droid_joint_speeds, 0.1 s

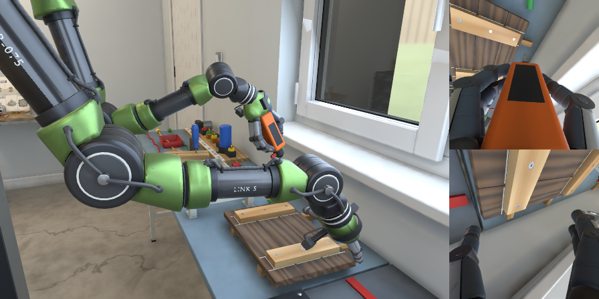R joints -4 21 66 1 -52 -96, 698 -82 105, 33 68 -65, -48 72 50, 126, tips 0 -76 146, 12 75 147, -12 74 147. L joints -9 5 110 -23 -59 -134, 631 164 247, 42 -14 -90, 81 50 31, 35, tips 0 26 144, 12 -26 146, -12 -26 146. Torso joints 702. Base. Camera 344 -666 511, 16 94 -31, 99 -17 0

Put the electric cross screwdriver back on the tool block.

[0.01, 0.03, -0.06, 0.01, 0.03, -0.02, 0.00, 0.000, 0.000, 0.000, 0.000, 0.000, 0.000, 0.000, 0.000, 0.000, 0.49, -0.28, 0.47, 0.22, -0.39, -0.22, 0.84, 0.000, 0.000, 0.000, 0.000, 0.000, 0.000, 0.000, 0.000, 0.000, 0.000, 0.000, 0.000, 0.00]
